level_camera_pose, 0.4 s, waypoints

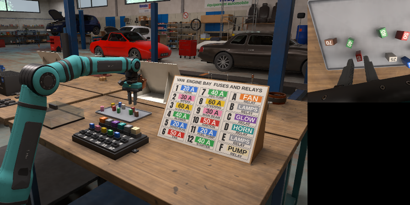R -128 417 1417, 0 100 0, -87 0 48, 24. Base. Camera 483, 0 28 96, 100 1 0
R468604604500600500413500548024 B500500500

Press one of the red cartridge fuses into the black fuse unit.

R468605605500600500412500548024
